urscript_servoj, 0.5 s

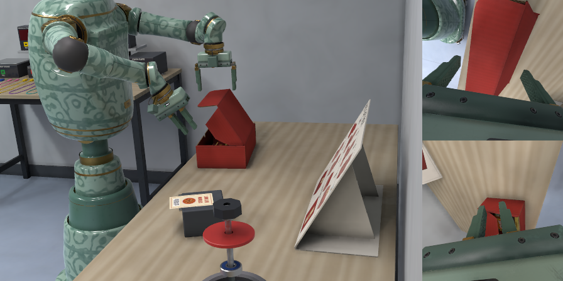R joints 97 63 -118 131 57 -61 10, 437 -230 178, 50 18 -85, -86 1 -50, 24. L joints 80 11 -73 86 120 -129 29, 477 18 248, 0 1 -100, 100 3 0, 110. Torso joints 375. Base. Camera 906 -1857 686, -23 92 -31, 97 22 -7
servoj([1.6874, 1.1057, -2.0646, 2.2777, 0.9998, -1.0606, 0.1790]) # right
rq_move(200) # right
servoj([1.4044, 0.1981, -1.2775, 1.5048, 2.0933, -2.2454, 0.4997]) # left
rq_move(1) # left
set_torso([0.375])
set_base([0.000, 0.000, 0.0000])

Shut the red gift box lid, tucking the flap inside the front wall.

servoj([1.6857, 1.1038, -2.0634, 2.2782, 0.9985, -1.0655, 0.1856]) # right
servoj([1.3981, 0.1961, -1.2703, 1.4993, 2.0888, -2.2458, 0.4702]) # left
rq_move(0) # left
set_base([0.000, 0.000, -0.0003])
